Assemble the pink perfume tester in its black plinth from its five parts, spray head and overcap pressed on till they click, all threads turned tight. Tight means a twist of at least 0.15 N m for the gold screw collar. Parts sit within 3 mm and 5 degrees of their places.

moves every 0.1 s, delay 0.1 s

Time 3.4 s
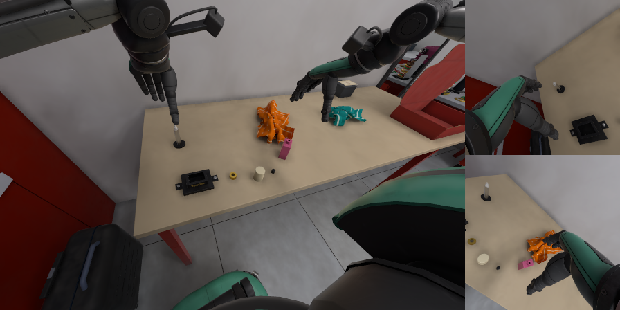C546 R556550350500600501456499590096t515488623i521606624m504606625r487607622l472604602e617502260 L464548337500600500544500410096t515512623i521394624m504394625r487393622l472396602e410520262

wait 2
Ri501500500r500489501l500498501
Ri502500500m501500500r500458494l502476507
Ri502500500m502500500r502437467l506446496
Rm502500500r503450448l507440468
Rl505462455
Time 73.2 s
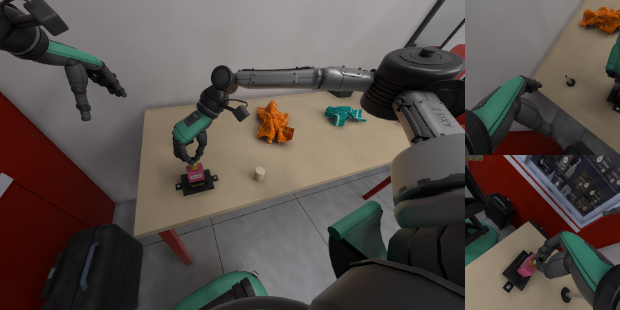C546 R477582326498600498415498448004t515537624i524555625m506556625r490543556l478541551e575521319 L425549338499600500484500401096t515512623i521394624m504394625r487393622l472396602e389529242

R500510500
hold
hold
R501503500
R501500500
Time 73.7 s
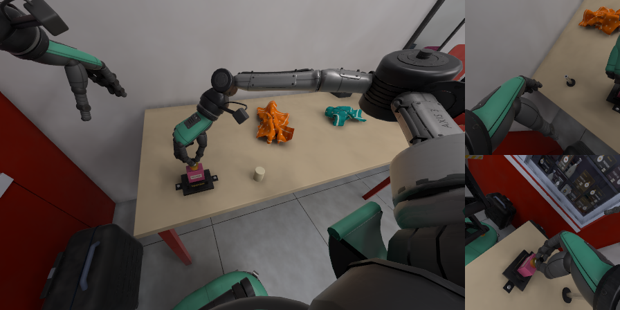C546 R476583326498600498415497448004t515536624i523554625m506556625r490543556l478541551e575522320 L425549338499600500484500401096t515512623i521394624m504394625r487393622l472396602e389529242

R500497500
R500495500
R500495500
hold
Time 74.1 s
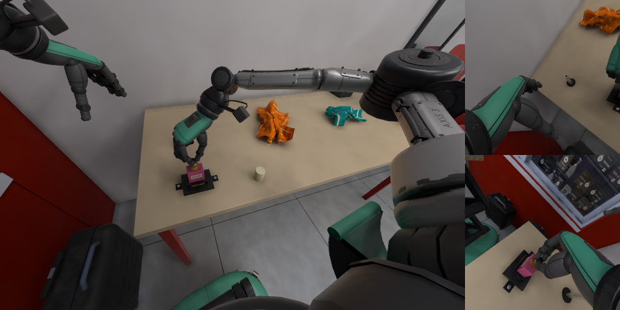C546 R477582326499600498415498448004t515536624i523555625m506556625r490543556l478541551e575522319 L425549338500600500484500401096t515512623i521394624m504394625r487393622l472396602e389529241

hold
hold
R500501500t500512497i499494498m500494498
R500503499t500504499i500498499m500498499
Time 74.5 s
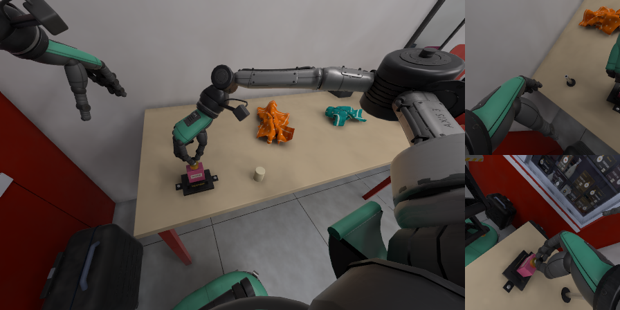C546 R477581326499600498415498448004t515536624i523555625m506557625r490543556l478541551e575522319 L425548338500600500484500401096t515512623i521394624m504394625r487393622l472396602e389529241

R500503499t500499500i500501500m500501500
Rt500499500
Rt500499500i499502500m500502500
R501499500t500498500i500502500m500502500
R502493500t500494500i500508500m500506500r500499501l500499501
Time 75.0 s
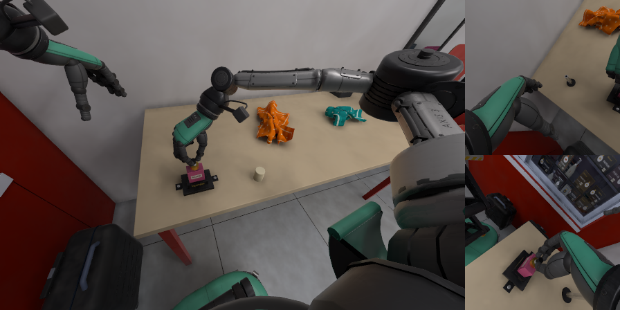C546 R477582326498600498415498448008t515534625i524556626m506558626r490543556l478541551e575522319 L425549338499600500484500401096t515512623i521394624m504394625r487393622l472396602e389529241

R506487501t500488500i500513500m500511500r500498504l501498503e505493497
R520483503t500485500i500516500m500515500r500499503l501498505e519492491
R536485504t500484500i500517500m500516500r500499507
R547497506501500500500t500490500i500511500
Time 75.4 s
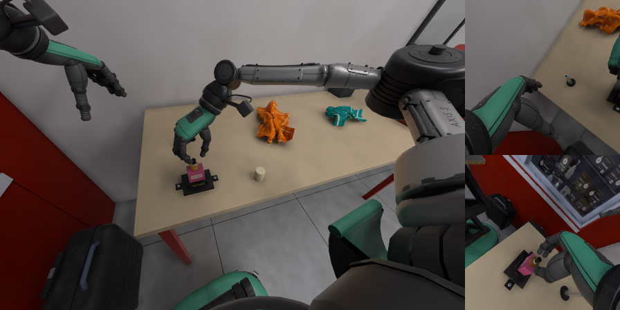C546 R480578327499600498415498448031t515523625i524569626m506570626r490541559l479539554e578520318 L425549338500600500484500401096t515512623i521394624m504394625r487393622l472396602e389529241

R551510507501500499500r500499505l500500502
R552519507r500500502
R550522506500500499500l500500502
R550523506501500499500r500500501
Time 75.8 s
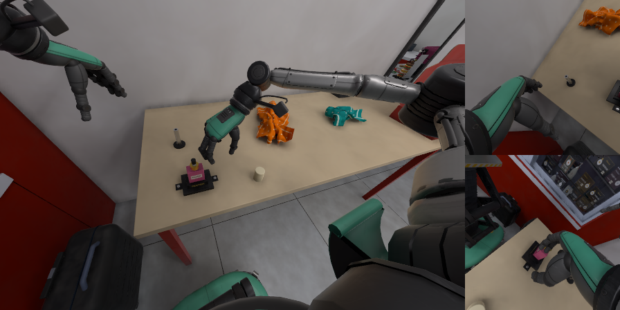C546 R499580329499600499414499448052t515513625i524580626m506580626r490540565l478539557e593525310 L425549338500600500484500401096t515512623i521394624m504394625r487393622l472396602e389529241

R550523506l501500502
R549522507
R545521506500500499500
R535516505
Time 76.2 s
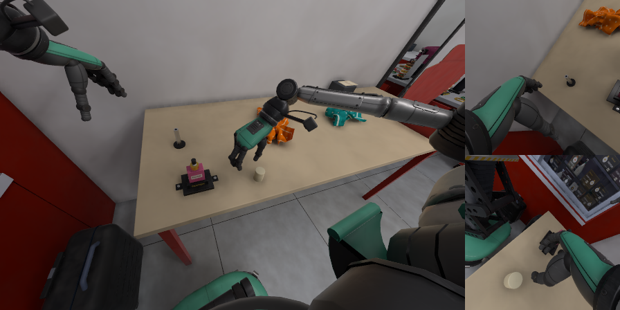C546 R519590332499600500414499448052t515513625i524580626m506580626r490540566l479539559e605530300 L425549338500600500484500401096t515512623i521394624m504394625r487393622l472396602e389529241

R523511503
R511505501
R503502500500500499500
hold
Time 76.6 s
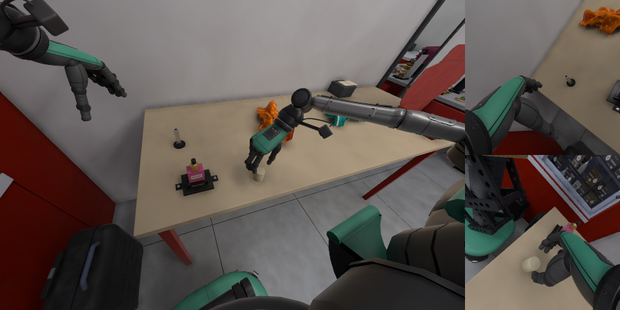C546 R530595333499600501414500449052t515513625i524580626m506580626r490540566l479539559e610532294 L425549338500600500484500401096t515512623i521394624m504394625r487393622l472396602e389529241

hold
hold
R500503500
R500508500
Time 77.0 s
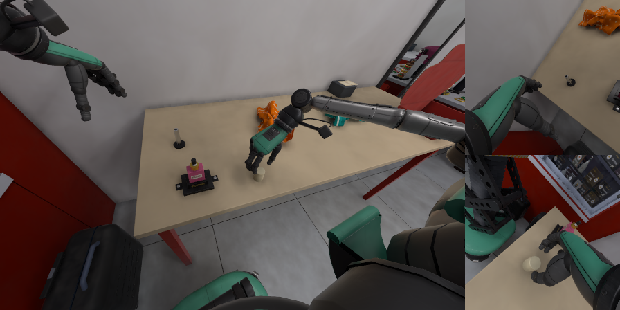C546 R530595333500600501414500449052t515513625i524580626m506580626r490540566l479539559e610532294 L425549338500600500484500401096t515512623i521394624m504394625r487393622l472396602e389529241

R500514500501500500500
R500517501t500503500i500497500m500496500
R501516500t500505500i500495500m500494500
R501512500t500505500i500495500
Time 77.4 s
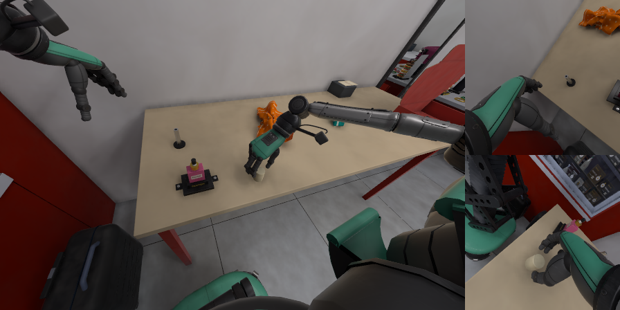C546 R530601334500600501414501448049t515514625i524579626m506578626r490540566l479539559e609533295 L425549338500600500484500401096t515512623i521394624m504394625r487393622l472396602e389529241

R500506500t500505500i500495500m501494500
Rt500504500i500494500m501494500
Rt500505500i500494500m500494500
Rt500505500i500494500m500494500
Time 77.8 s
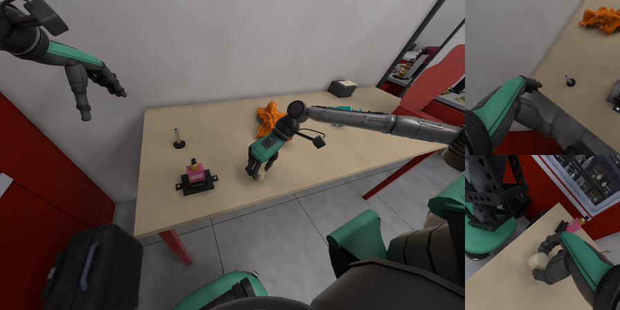C546 R530603334500600501414501448036t515520625i524571626m507570626r490540566l479539559e609533296 L425549338500600500484500401096t515512623i521394624m504394625r487393622l472396602e389529241

Rt500505500i500494500m500494500
Rt500502500i500494500m500497500
Rt500503499i500499499m500498499
Rt501512497i499496498m500495497r500500498l500500499
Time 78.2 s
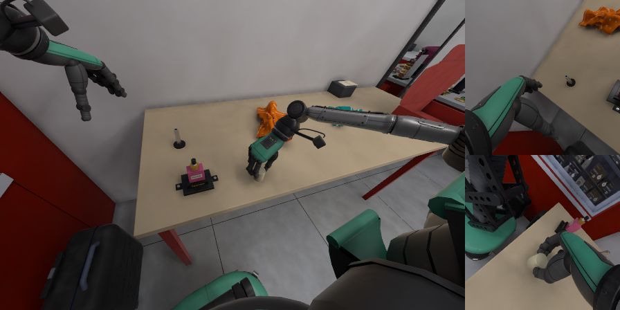C546 R530603334500600502414501448029t515522625i524566626m507566626r490540566l479539559e609533295 L425549338500600500484500401096t515512623i521394624m504394625r487393622l472396602e389529241

Rt502521494i499493497m499491496r500500497l500500497
R499496500t502525493i499489497m499488495
R498490499r500500497l501501497
R492481498i498489497r500500497
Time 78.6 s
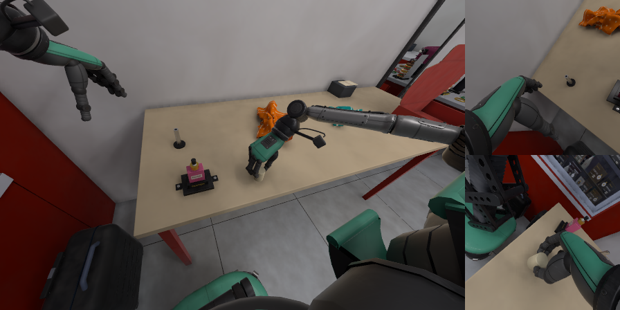C546 R530602334500600502414501449026t516525624i524566625m506566625r490540563l479539557e609533295 L425549338500600500484500401096t515512623i521394624m504394625r487393622l472396602e389529241

R481473497t501522494r500500497l501501498
R468469496r500500497l500500498e488489516
R459470495e482486521
R455471494500500499500r500501497l500500498
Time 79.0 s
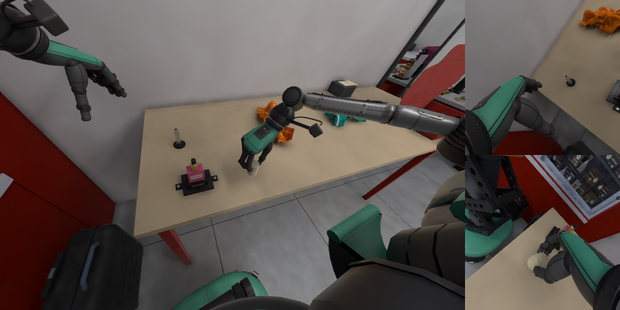C546 R521592332500600502414501448026t515525624i524566625m506566625r490540560l479540554e607531298 L425549338499600500484500401096t515512623i521394624m504394625r487393622l472396602e389529241

R454472493
R454472493
R454472493500500500500r500501498l500501499
R453472493e468481521
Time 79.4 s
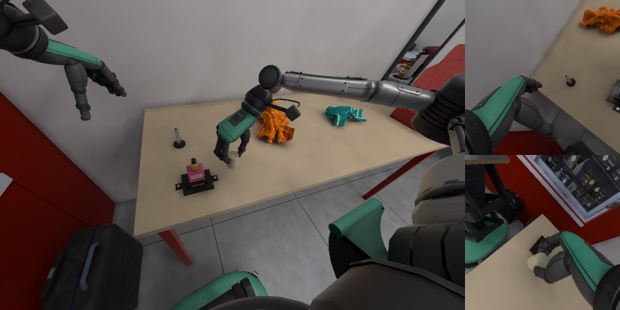C546 R503580330501600501414502448026t515525624i524566625m506566625r490541558l479540552e597525307 L425548338499600500484500401096t515512623i521394624m504394625r487393622l472396602e389529241

R453472494e465480519
R454475494t501522493r499502499l500501499e463482517
R454480493500500500500e463485515
R464491494
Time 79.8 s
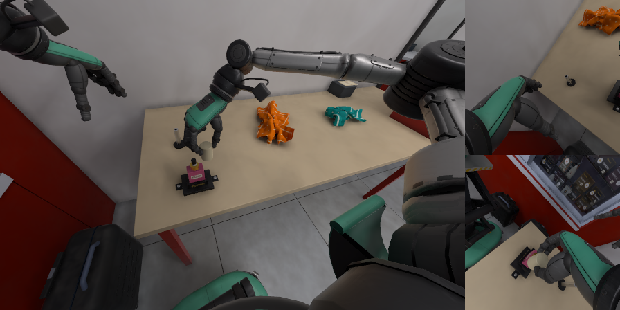C546 R484570327502600501414502448026t515525624i524566625m506566625r490543556l478542551e583518315 L425549338499600500484500401096t515512623i521394624m504394625r487393622l472396602e389529241

R479503497
R493510499
R499507500
hold
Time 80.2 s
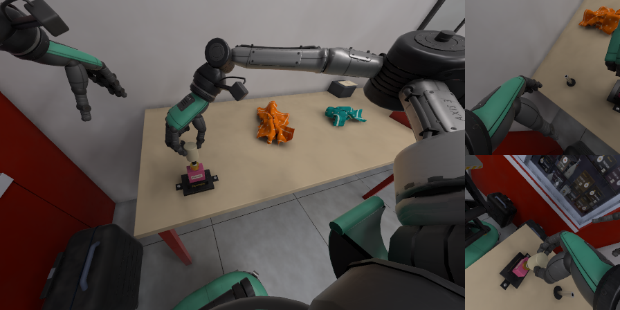C546 R476571326502600501414502448026t515525624i524566625m506566625r490543556l478542551e574516319 L425549338500600500484500401096t515512623i521394624m504394625r487393622l472396602e389529241

hold
hold
R501501500500500501500
R502503500500500502500
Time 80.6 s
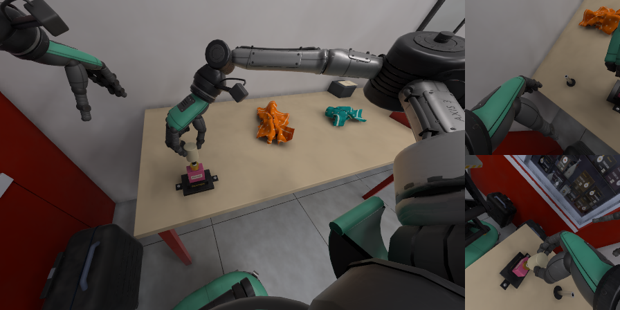C546 R476571326502600501414502448026t515525624i524566625m506566625r490543556l478542551e574517319 L425549338500600500484500401096t515512623i521394624m504394625r487393622l472396602e389529241

R502507500
R501511499
R500516499
R500520500
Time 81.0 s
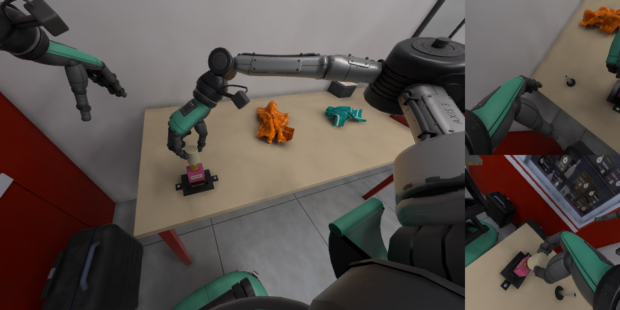C546 R476575326500600501414501448026t515525624i524566625m506566625r490543556l478542551e575518319 L425549338499600500484500401096t515512623i521394624m504394625r487393622l472396602e389529241

R500519500
R500515500e499503501
R500511500e500499500
R500509500e498501501
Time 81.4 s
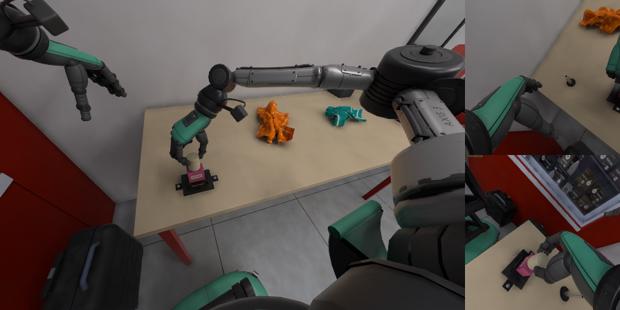C546 R476582326500600501414501448026t515525624i524566625m506566625r490543556l478542551e575521319 L425549338499600500484500401096t515512623i521394624m504394625r487393622l472396602e389529241

R500508500
R501510499
R501509500500500500500
hold
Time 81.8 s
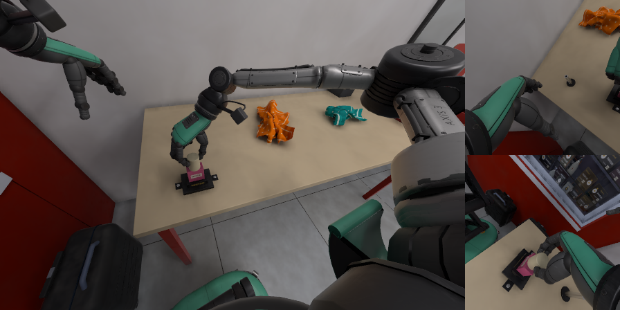C546 R476582326499600502414500448026t515524624i523565625m506565625r490543556l478542551e574520320 L425548338499600500484500401096t515512623i521394624m504394625r487393622l472396602e389529242

R500506500
R500503500m500490497
R500501500
R500498500
R500496500
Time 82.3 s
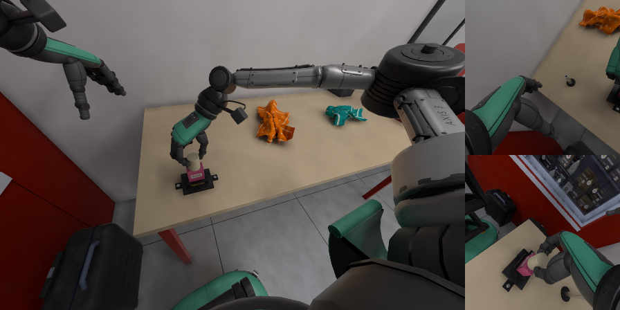C546 R476582326500600502414500448026t515524624i523565625m506565625r490543556l478542551e575520319 L425548338499600500484500401096t515512623i521394624m504394625r487393622l472396602e389529241

R500495500
hold
hold
hold
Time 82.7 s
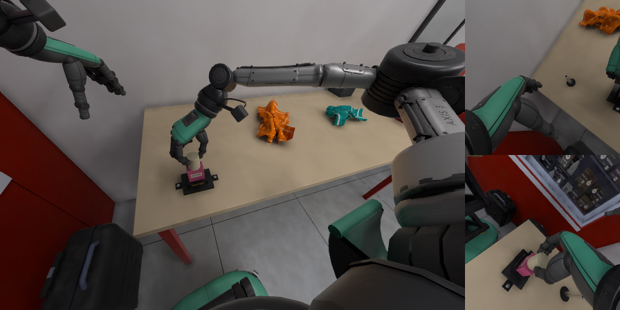C546 R476581326500600501414500448026t515525624i524566625m506566625r490543556l478542551e575520319 L425548338500600500484500401096t515512623i521394624m504394625r487393622l472396602e389529241

hold
R500501500t501512497i499494498m500494498
R500503500t500499500i500499500m500499500
Ri500501500m500501500
Rt500499500i500502500m500502500
Rt500499500i500503500m500503500
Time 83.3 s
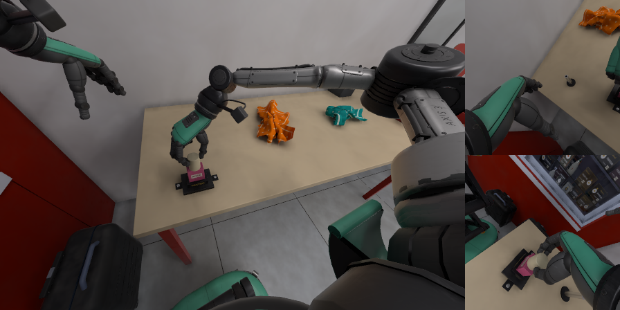C546 R476582326500600501414500448029t515522624i524566625m506566626r490543556l478542551e575520319 L425548338500600500484500401096t515512623i521394624m504394625r487393622l472396602e389529241

Rt500498500i500503500m500503500
Rt500492500i500509500m500510500r500498504l500499503
R500499499t500488500i500514500m500514500r500499504
R501492499i500513500m500513500r500498507l501498506
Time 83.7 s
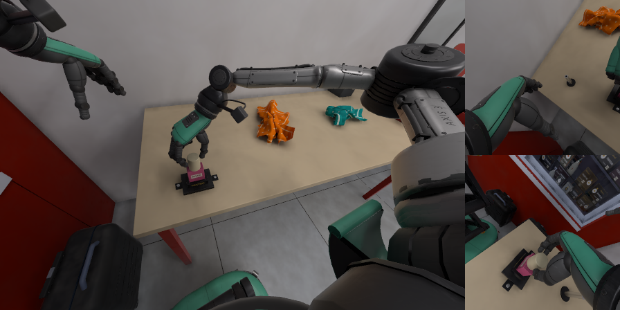C546 R476582326500600502414501448042t515517624i524574625m506574626r490542558l478541552e575520319 L425548338500600500484500401096t515512623i521394624m504394625r487393622l472396602e389529241

R503482500r500500504l501499503
R511471502r500500503l500500503e511490494
R521464504r500500502l500500502e518490491
R533461506r500500502e527490485
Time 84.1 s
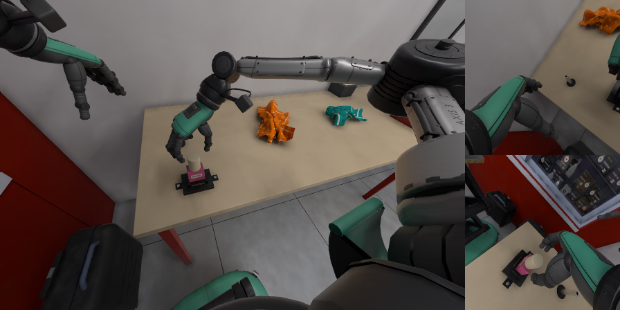C546 R479574326500600502414501448060t515509624i524584625m506584626r490541563l478540557e577519318 L425548338500600500484500401096t515512623i521394624m504394625r487393622l472396602e389529241

R539465506
R534473506r500500501l501500501
R524482504r500499501
R511491502
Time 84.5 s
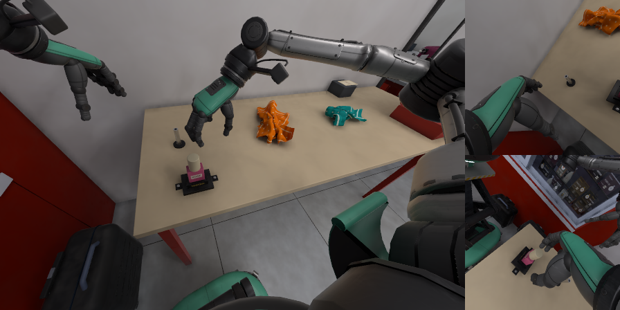C546 R492561329499600502414500449060t515509624i524584625m506584625r490541565l478540559e587517312 L425548338500600500484500401096t515512623i521394624m504394625r487393622l472396602e389529241

R504496501r500499501l500499501
R500499500
hold
hold
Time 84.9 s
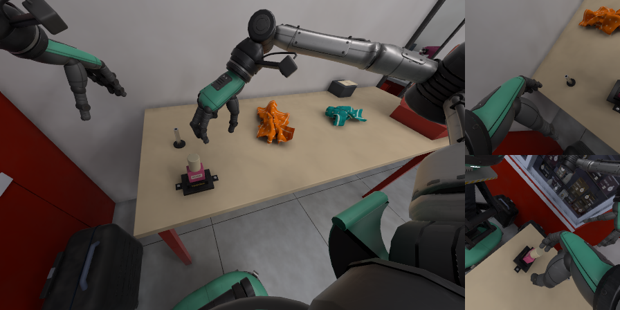C546 R494560329500600501414500448060t515509624i524584625m506584625r490540566l478539560e590517311 L425548338500600500484500401096t515512623i521394624m504394625r487393622l472396602e389529241

hold
hold
hold
hold
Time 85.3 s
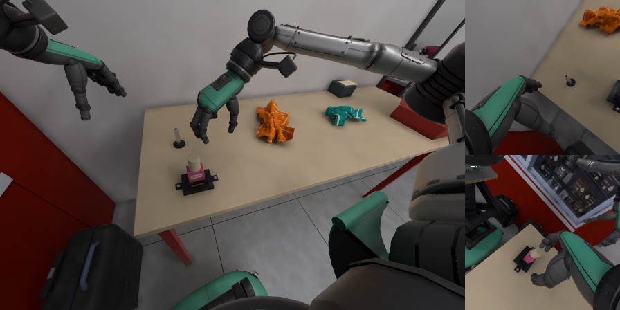C546 R494560329500600501414501448060t515509624i524584625m506584625r490540566l478539560e589517311 L425548338500600500484500401096t515512623i521394624m504394625r487393622l472396602e389529241

hold
hold
hold
hold
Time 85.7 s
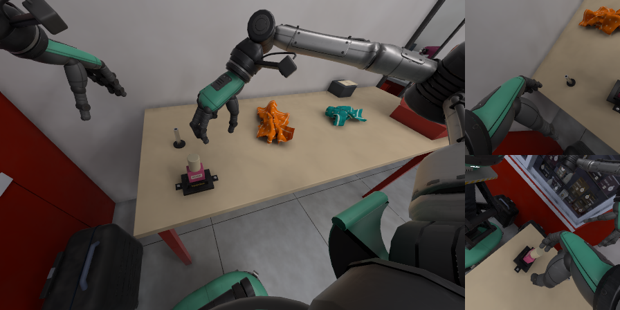C546 R494560329500600501414501448060t515509624i524584625m506584625r490540566l478539560e589517311 L425548338500600500484500401096t515512623i521394624m504394625r487393622l472396602e389529241

done
